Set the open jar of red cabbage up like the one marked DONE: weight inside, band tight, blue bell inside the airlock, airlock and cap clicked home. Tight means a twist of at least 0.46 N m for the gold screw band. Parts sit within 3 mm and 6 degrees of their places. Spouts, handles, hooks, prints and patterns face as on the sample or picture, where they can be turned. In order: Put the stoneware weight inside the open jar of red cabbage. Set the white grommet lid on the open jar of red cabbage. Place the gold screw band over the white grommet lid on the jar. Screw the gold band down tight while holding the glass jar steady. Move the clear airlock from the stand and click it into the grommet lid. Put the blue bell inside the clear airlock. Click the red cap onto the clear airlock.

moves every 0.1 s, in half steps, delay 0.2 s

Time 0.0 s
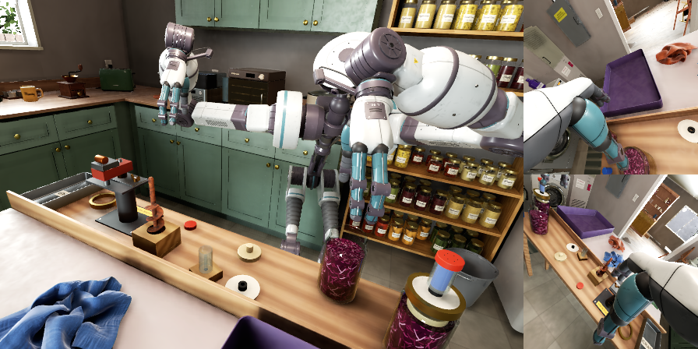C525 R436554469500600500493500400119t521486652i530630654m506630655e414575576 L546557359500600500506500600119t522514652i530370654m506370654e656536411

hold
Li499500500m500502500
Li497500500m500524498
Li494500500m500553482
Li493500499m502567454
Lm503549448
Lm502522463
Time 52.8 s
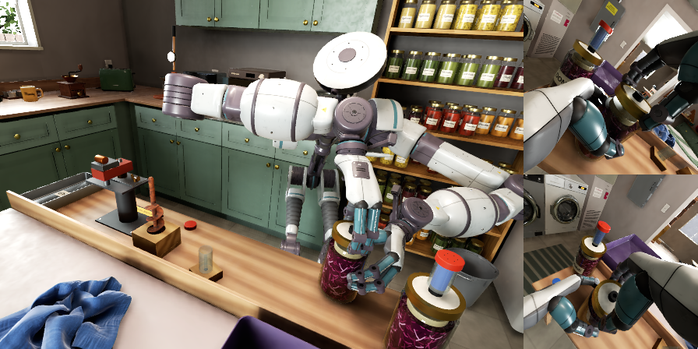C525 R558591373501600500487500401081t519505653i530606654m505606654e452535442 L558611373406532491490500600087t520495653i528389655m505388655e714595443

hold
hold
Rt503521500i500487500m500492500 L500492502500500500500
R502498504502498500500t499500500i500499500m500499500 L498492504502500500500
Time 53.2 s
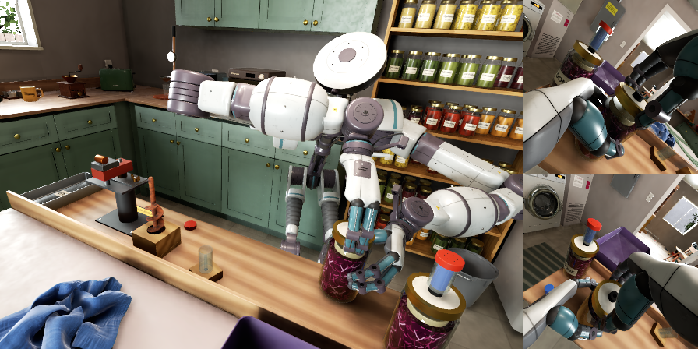C525 R558591373501600500476500403081t519505653i530606654m505606654e455533440 L558611373406532491490500600087t520495653i528389655m505388655e714595443

R502498504502494500500t500499500i500501500m500501500 L498492502
R500500502500488500500 L498492500498500500500
R500500504500468500500t501500500i500501500m500501500e473518515 L500494500496500500500
R501500506500444500500t500499500m500501500
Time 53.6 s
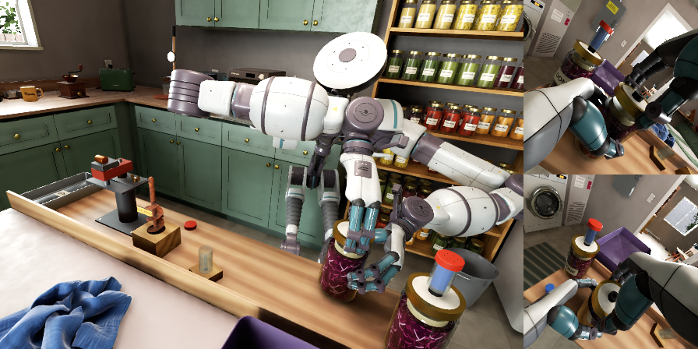C525 R558591373500600500478500402084t519503653i529608654m505608654e454533440 L558610373406532491490499599087t520495653i528389655m505388655e714595443

R499500506500426500500t500496500i500504500m500505500e450512540 L498494502498500500500
R499498506500416498500t501492500i500510500m501510500e451494548
R498496504500414498500t501494500i500511500m501511500
R496496502500420498500t502498500i500506500m501506500e467514528
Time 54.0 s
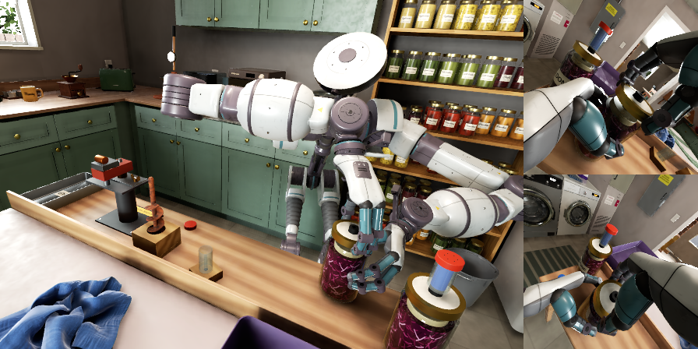C525 R558591373499600500513500401088t519501653i529610654m505610654e447536445 L558610373405531490490500599087t520495653i528389655m505388655e714596443

R496498502500424498500t501502500i500501500m500501500
R496498502502424498500 L502494500
R496498502502424498500i500499500e497546488
R496498500500424498500m500499500
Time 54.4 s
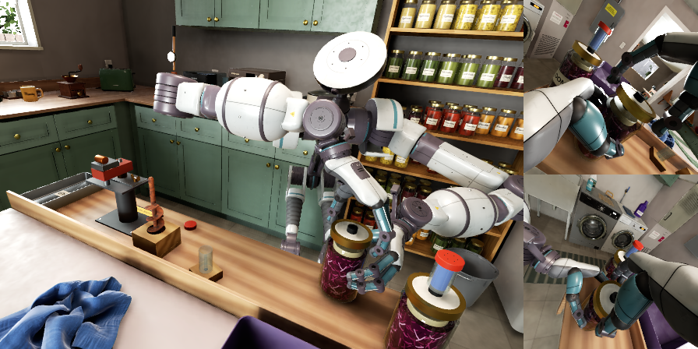C525 R558591374499600500566500425102t521497653i529619654m506620654e441537451 L558610373405531490490501599087t520495653i528389655m505388655e714596443

R496500500500422498500e519552468
R496498500502416500500
R498498500502412500500e549544447 L502494504502500500500
R500498500502416500500 L502494504504500500500
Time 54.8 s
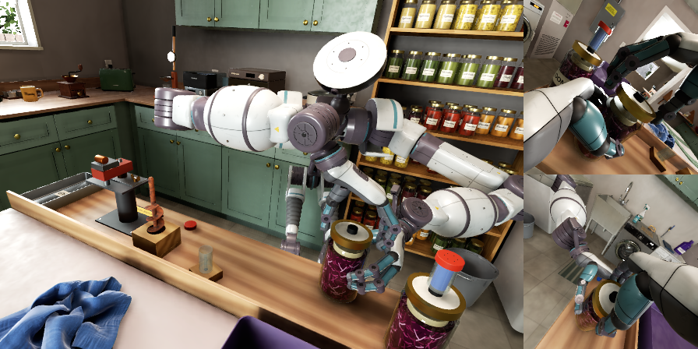C525 R557591374500600499596500471100t521498653i529618654m506619654e442547447 L558610373406531490490501599087t520495653i528389655m505388655e714596443

R500500502502428502500 L502494504
R500496502502456502500
R500496502500482502500 L502492504500500500500t509459495
hold
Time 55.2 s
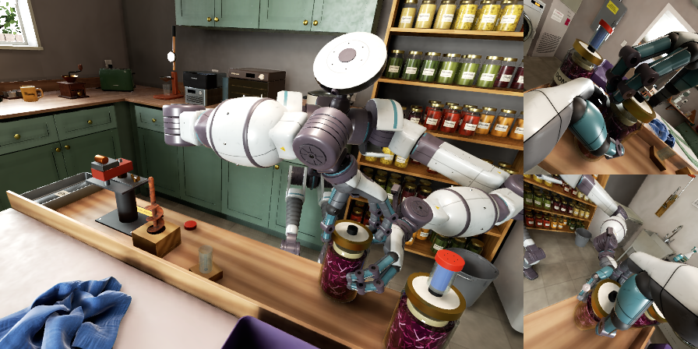C525 R557591374501600500596499529100t521498653i529618654m506618654e451553438 L558611373406532491490499599087t520495653i528389655m505388655e714595442

hold
hold
R500500502
R500500504
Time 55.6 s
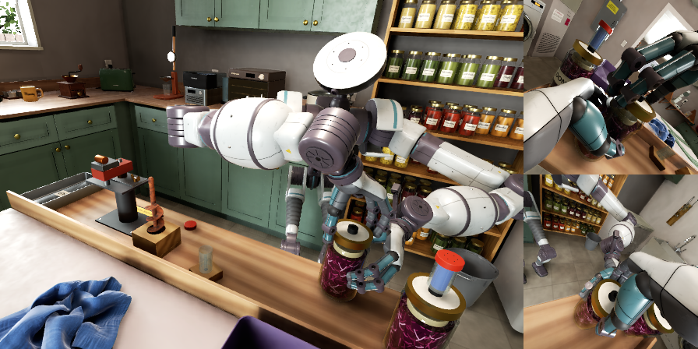C525 R557591374500600500593500536100t521498653i529618654m506618654e453553436 L558610373406532491490498599086t521495653i528388655m505388655e714595442

hold
hold
hold
R502498502t500502500i500498500m500498500 L502494500498500498500
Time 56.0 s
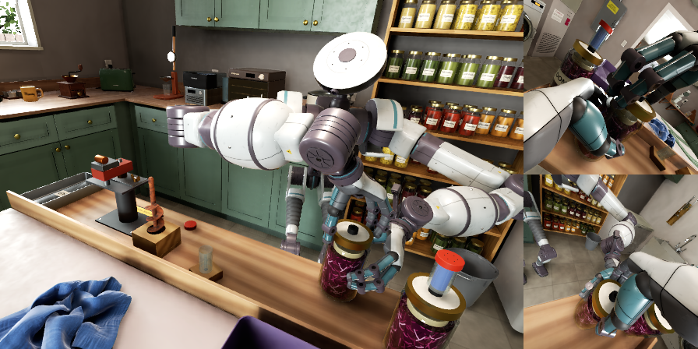C525 R557591374500600500593500536100t521498653i529618654m506618654e453553436 L558610373406532491490498599086t521495653i528388655m505388655e714595442

R502496502500502500500t500506500i500495500m500495500 L504494498494500497500
R502496502500506500500i500495500m500495500e496506502
R500498502500508500500t500505500i500495500m500495500 Lt506459495
R500498502500510500500t500505500i500494500m500495500 L500492502
R500498502500514500500t501500500i500494500m500495500
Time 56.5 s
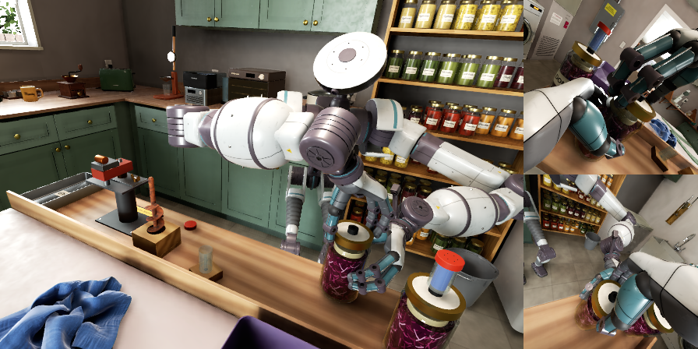C525 R557590374500600500594500534091t521502653i529614654m506614654e453554436 L558610372406533490490501599086t521495653i528388655m505388655e714595442

R502498502500520500500t500499500i500494500m500495500
R500498504500530500500i501500500m500495500
R500498504500546498500i500501500m500495500
R500498504500560498500t501508501i500495500m500499500e458484539
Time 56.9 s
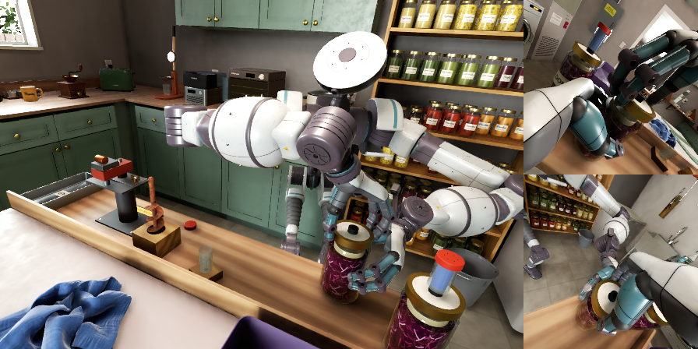C525 R557591374500600500597500525085t521503653i530608654m506609654e451553438 L558610372406533490490501599086t520495653i528388655m505388655e714595443

R502498504500570500500t502523500i499485499m500494499
R504500504500578500500t503537497i500477498m500490498
R506498501498580500500t503541496i500475498m500487498e472452539
R504498504498578498500t504541495i500474497m500485498
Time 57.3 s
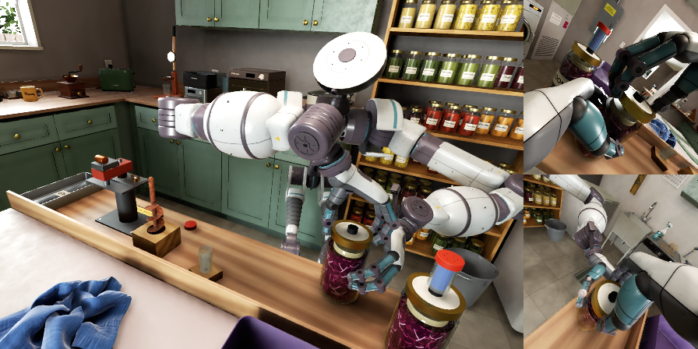C525 R557591374500600501599501485082t520504653i530606654m506607654e444549445 L558610373406533490490501600086t520495653i528388655m505388655e714595442

R504500502498574498500
R502498502498574498500t504541495i499474497e505450513
R504500502500574500500
R504500502500576500500e520488484
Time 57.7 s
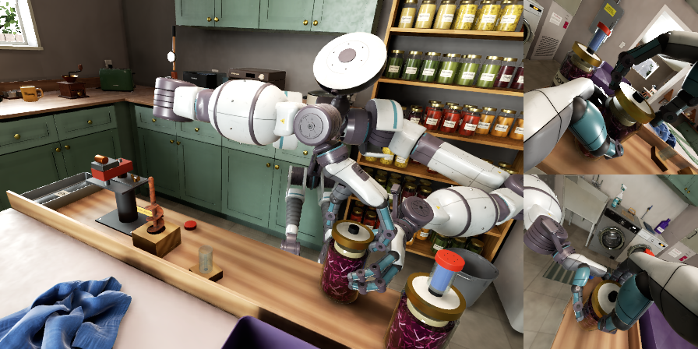C525 R558591374500600501576501435080t520506653i531606654m506607654e440538451 L558610373406533490490501599086t519495653i528388655m505388655e714595442

R504500500500582502500e530518463 Lt510459495
R502502498500592502500e547512451
R502500498500588502500
R504500502500576502500e562470459
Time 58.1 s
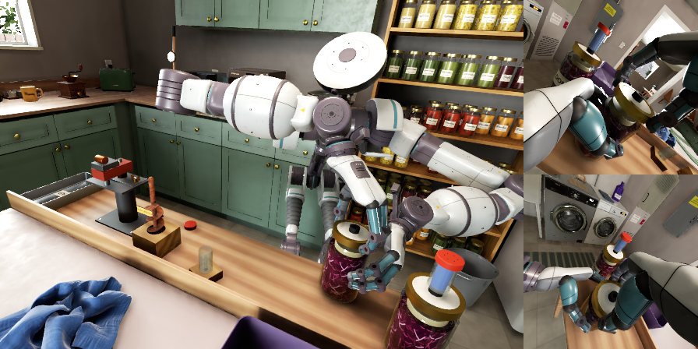C525 R558591374501600501530500405080t519506653i530606654m506607654e444535449 L558610373406533490490501600086t520495653i528388655m505388655e714595443

R504498504500548502500
R502500504500520502500
hold
R500500504502502502500
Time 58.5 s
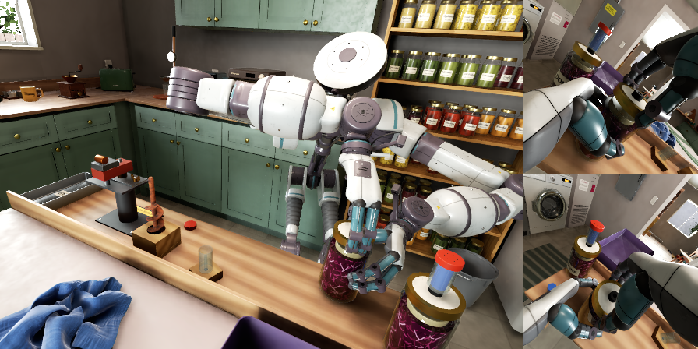C525 R559591373501600499478500402080t519506653i530606654m506607654e454531441 L559610373406533490490501599086t521495653i528388655m505388655e714595443

Rt506540495
Lt507459495
R500498502500500500500
hold
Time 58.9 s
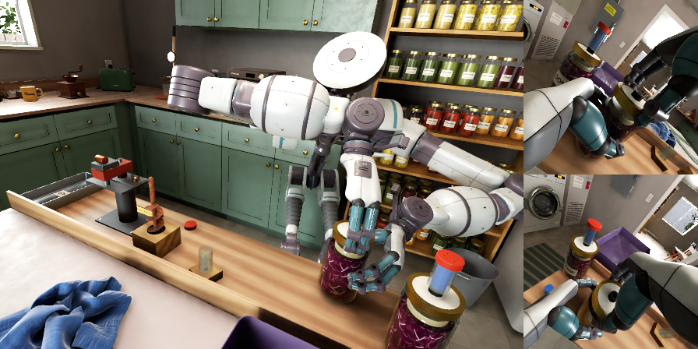C525 R558591373500600499476499403080t519506653i530606654m506607654e455530441 L558610373406533490490501600086t521495653i528388655m505388655e714595443

hold
hold
hold
R500498502500500500500
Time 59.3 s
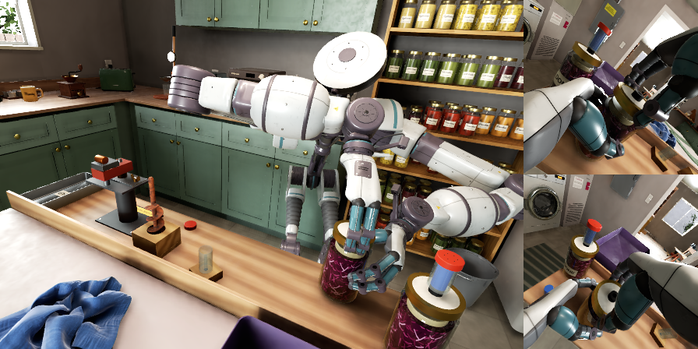C525 R558591373500600499476499403080t521506653i530606654m506607654e455530441 L558610372406533490490501599086t521495653i528388655m505388655e714595443

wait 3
R502500504502500500500t502525499i499484499m500491499 L500494504502500500500
R504500504504498500500t500504500i500497500m500498500
R502500504502494500500t500499500i500501500m500501500 L502494504
R502500504500488500500 L502494502
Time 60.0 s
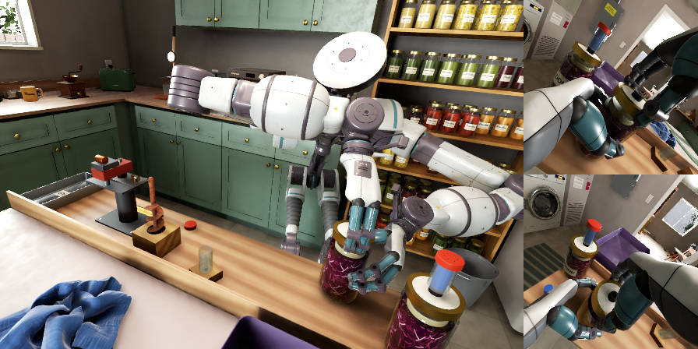C525 R558591373500600499477499403080t521506653i530606654m506607654e455530441 L558610373406533490490500600086t521495653i528388655m505388655e714595443

R500500504500468500500t501500500m500501500 L500494500498500500500t506459495
R500498504502446498500t500499500i500501500m500501500e455526527 L500492500496500500500
R499500506502428498500t500497500i500504500m500504500e446516540 L500494500
R497500506500418498500t499493500i500510500m501508500e451484551
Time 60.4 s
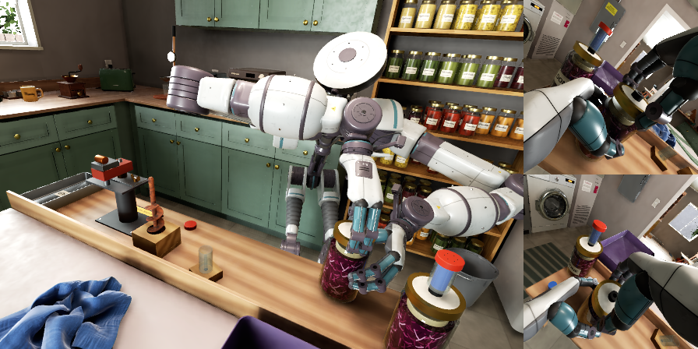C525 R559591373499600500488500401085t521503653i530608654m505609654e453531442 L559610373406532490490500599086t521495653i528388655m505388655e714595443

R497496506498418498500t500493500i500510500m501511500 L500494502
R498494504498422498500t500497500i500506500m500507500
R498498502500424498500m500502500
R496500500502426498500t500502500
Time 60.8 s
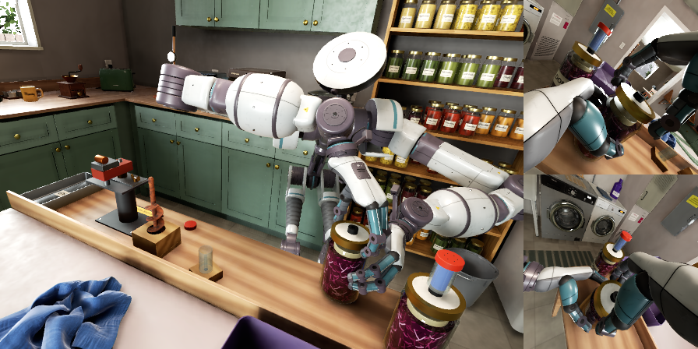C525 R558591374499600500542500409099t521497653i530617654m506617654e444531450 L558610372406532490490502599086t520495653i528388655m505388655e714596443

R496498500502428498500e493550489
R496498502500428498500
R496498502500426498500
R496500500502420500500e528552459
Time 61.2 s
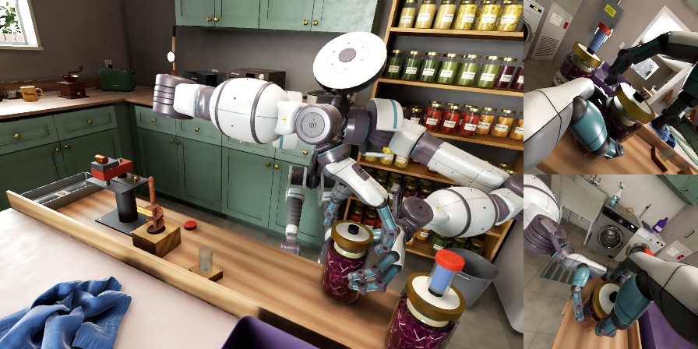C525 R558591374499600500582500443101t521498653i530619654m506619654e441539451 L558610372406532490490502599086t520495653i528388655m505388655e714596443

R498500500502414500500 L502494504502500500500
R498500500502416500500
R498496500500424500500e557526448 L502492502502500500500
R498498502500444502500 L502494504502500500500
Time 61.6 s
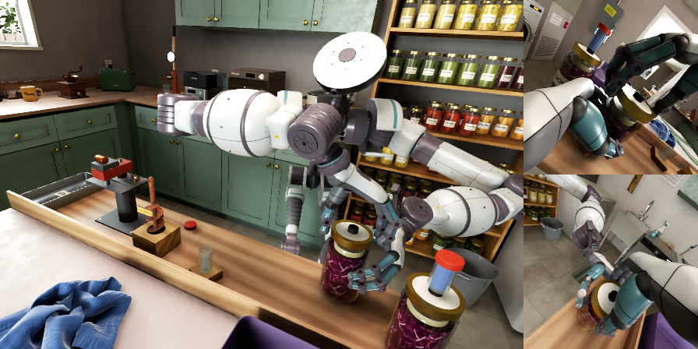C525 R557591374500600499600500497101t521498653i530619654m506619654e445549443 L558610373406533490490501599086t520495653i528388655m505388655e714596443

R500500502502472502500
L500494504
hold
hold
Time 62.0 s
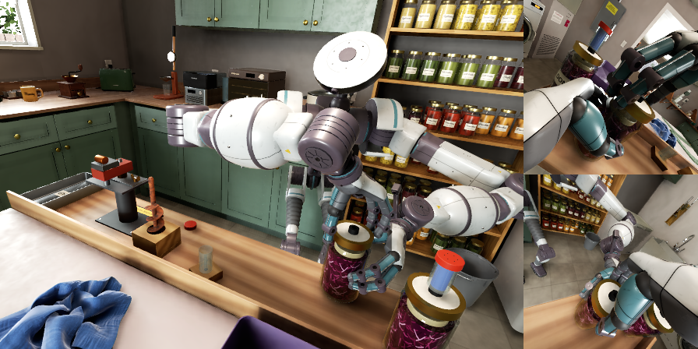C525 R557591374501600500593499536100t521498653i530619654m506619654e453553436 L559610373406533491490499599086t520495653i528388655m505388655e714595443

hold
Rt500502500i500497500m500498500 L502494502
R500500504500502500500t500505500i500494500m500495500 L502494502500500498500
R500500504500506500500t500505500i500494500m500495500
R500498504500508500500t500505500i500494500m500495500
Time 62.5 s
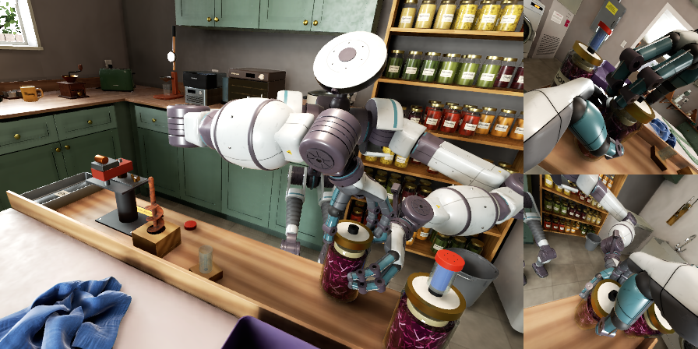C525 R557591374500600500593500536098t521499653i530617654m506618654e454553436 L558610373406533491490500599086t520495653i528388655m505388655e714594443

R500498504500510500500t500505500i500494500m500495500
R502498502498514500500t500505500i500494500m500495500 L502494502
R500498502500520500500t500499500i500494500m500495500
R500498504500528500500i500499500m500495500
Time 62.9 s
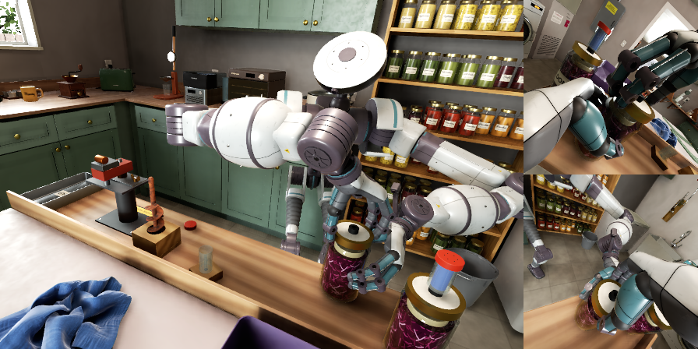C525 R557591374500600500595500530086t521504653i530610654m506611654e452552437 L558610373406534491490500599086t519495653i528388655m505388655e714594442

R500498504500542500500t501502500i500498500m500500501
R502498504498554500500t502518500i500491500m500497500e463486534
R502498502498568500500t502533498i499482499m500492499 Lt509459495m501514498
R504498504500578498500t503542495i499474498m500487498
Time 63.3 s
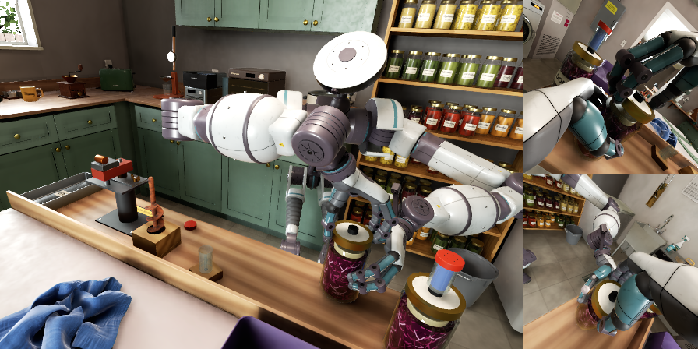C525 R557591374500600501600500506085t521503653i530608654m506609655e448550441 L558610373406534491490500599086t520495653i529388655m505388655e714594442

R504498504500576498500
R504498504498568498500t504541495i499473497m500485498e481454532
R504498502498554498500
R502500500498544498500t508542495
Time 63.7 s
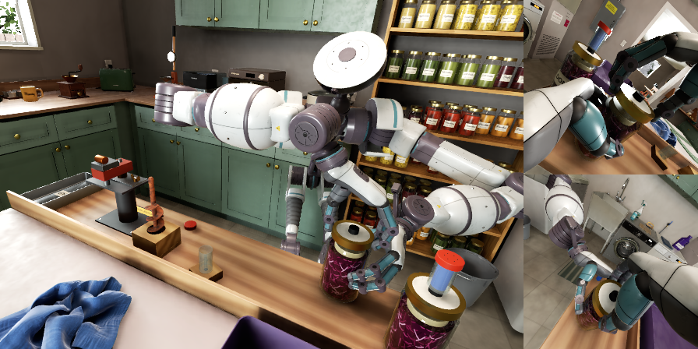C525 R558591374500600501589501455080t518507653i531606654m506608654e441542449 L558610373406534491490500600086t520495653i529388655m505388655e714594443

R500500500500538500500 L500494502500498500500
R500498502500490500500t514542495e502508496 L500498502500500500500
Rt517542495
hold
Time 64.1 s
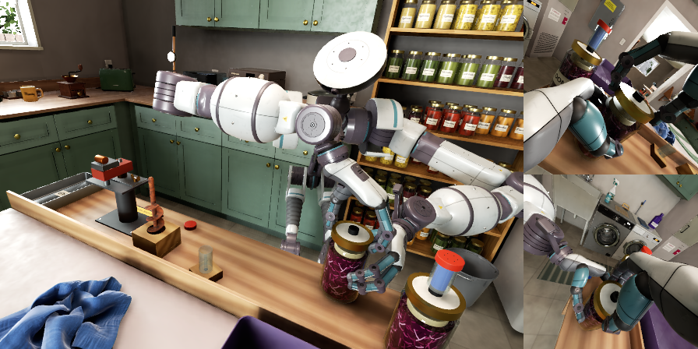C525 R558591374500600501575501434080t512506652i532605654m507608654e441535452 L558610373406533493493499600086t519494653i529388655m505387655e714593442

hold
L500494502500496500500
Rt505526499i499485499m500492499 L500494502
R500494502t501504500i500497500m500499500 Lt511460495i500528498
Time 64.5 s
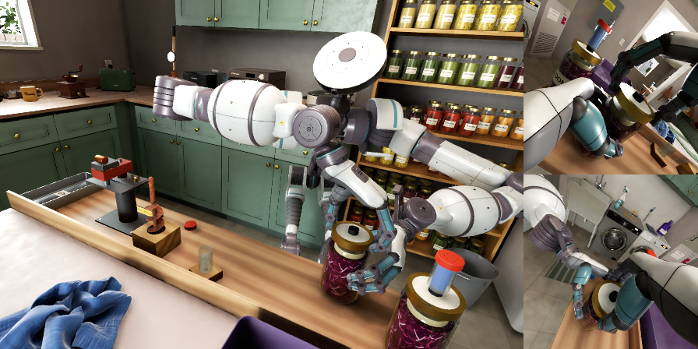C525 R558591374500600501582501442080t519506653i531605654m506607654e441538451 L558611373406533493493500600086t519494653i529388655m505387655e715593443

Rt500499500i500501500m500501500 L500496502
R500494502 L500492504502498500500
R500490504t502500500i500501500m500501500
R500478504t502500500i500501500 L500492504502498500500
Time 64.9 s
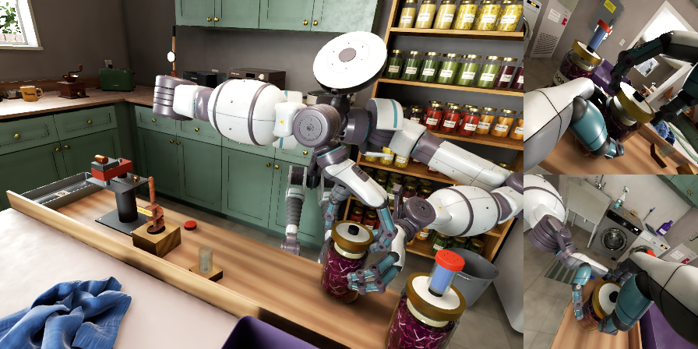C525 R558591374500600501581500442084t517503653i531607654m506609655e440538451 L558611373406533492492500600086t521495653i529388655m505388655e714594443

R500466502t502497500i500504500m500504500 L500496504
R500454502t502494500i499509500m500508500
R500456502t502492500i499511500m500510500 L502496502
R500472504t501496500m500507500 Lt506459495
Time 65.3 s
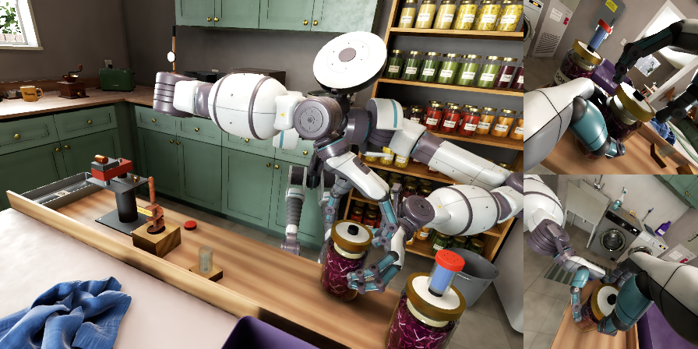C525 R558586374500600501581500441089t519502653i531610654m506611655e441536452 L558611373406534492491498600086t522495653i528388655m505388654e714593443

Rm500503500
hold
hold
R486480503t501505501i500497500m500498500 L502494498494500501500
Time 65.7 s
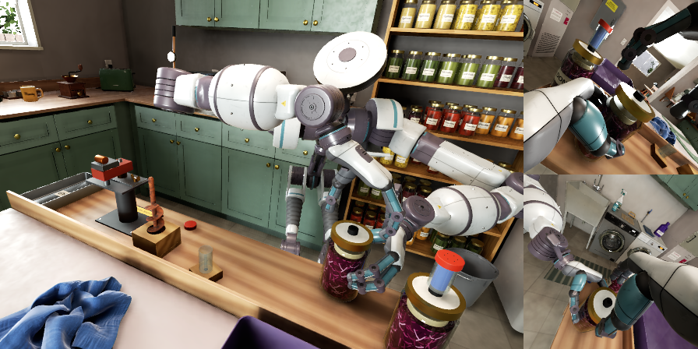C525 R558581374500600501581500441103t521496653i530619655m506620655e441533452 L558611373406534492491498600086t522495653i528388655m505388654e714594443

R468464505t501508501i500493500m500494500e484500518 L502494496488500499500
R434472507500502500500t500511500i500490500m500491500e464512536 L502496498490500499500
R404498508500506500500t500511500i500489500m500489500e445524554
R386516510500508500500t500510500i500489500m500489500e437530567
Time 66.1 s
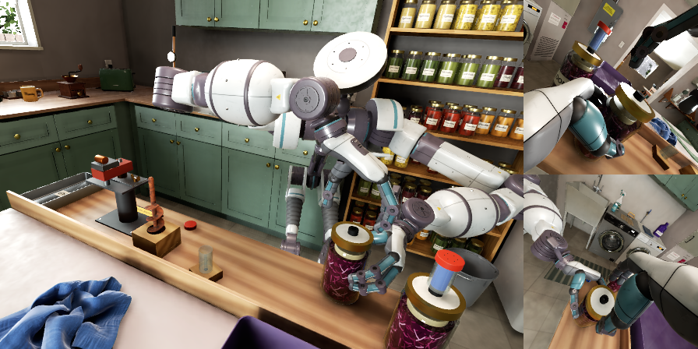C525 R554577375500600501581500441093t522502654i530614655m506616655e440533454 L559611372406534490491503600086t521495653i528388655m505388654e714595443

R385528512500508500500t500510500i500489500m500489500e439532571 L500488502
R391538512500510500500t500510500i500489500m500489500e443538570
R392538510498512500500t500509500i500489500m500489500e447538572 L504492502t506459495
R392542510498512500500t500509500i500495500m500495500e453540569
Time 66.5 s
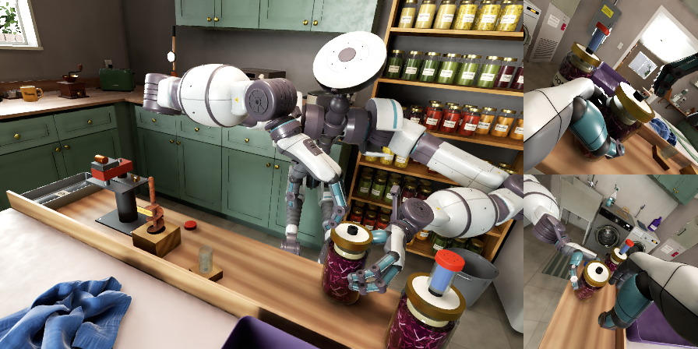C525 R530581376501600500578500437066t521514653i530600655m506602655e427539467 L558611372406534490491504600086t521495653i528388655m505388654e714596443

R392542510500510500500t500502500i500496500m500495500
R392544510500510500500t500502500m500497500 L500494502
R394544509500512500500t500501500i500498500m500498500
R396544509498512500500t501512498i500492499m500496499
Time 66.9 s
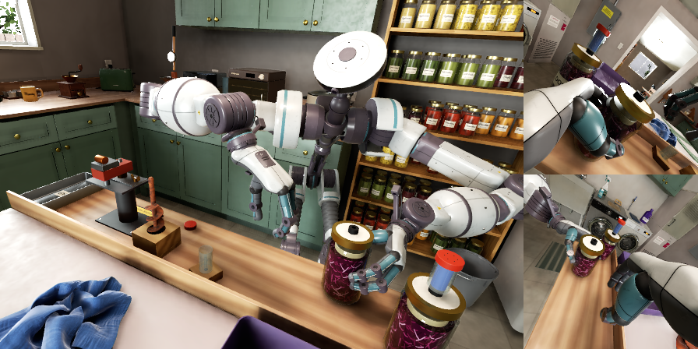C525 R508590378501600499572499431050t521522654i530592655m506593655e417547482 L559611372406534490491504600086t520495653i528388655m505388654e714596443

R398544509498510502500t500502500i501500500m500499500e474534561
R411540510500508502500i500502500e479532552
R424536508500506500500
R446530504
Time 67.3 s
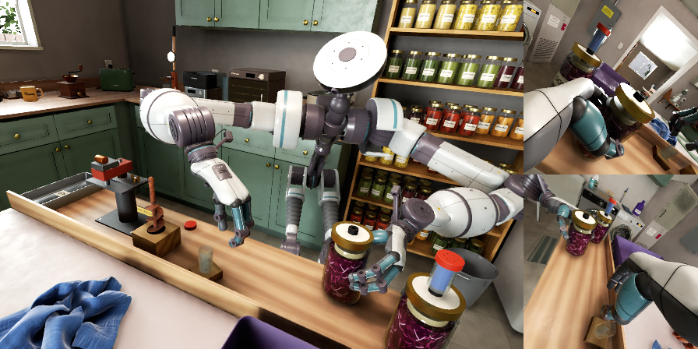C525 R486600380501600498567498425041t522528653i530588654m506590654e411554496 L559611372406534490491504600086t520495653i528388655m505388654e714596443

R464524504
R482514502
R492504503500502502500
R500498502
